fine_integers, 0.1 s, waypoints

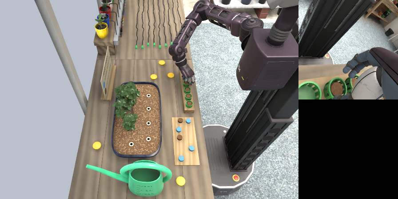R 310 -182 79, 0 0 -100, -70 71 0, 40, tips 13 13 105, 20 65 105, 5 66 106, -8 34 55, -18 33 50. Base. Camera 533 683 1060, 0 -60 -80, -100 1 -1
30978,-18225,7907,11962,-29046,13,3979,1261,1290,10475,2042,6491,10503,522,6567,10558,-839,3387,5545,-1825,3316,4950,0,0,0

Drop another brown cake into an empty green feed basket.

31513,-15842,9582,11950,-29072,64,4021,1269,1300,10476,2038,6498,10500,519,6560,10562,-845,3388,5496,-1800,3293,5019,-2,-19,2
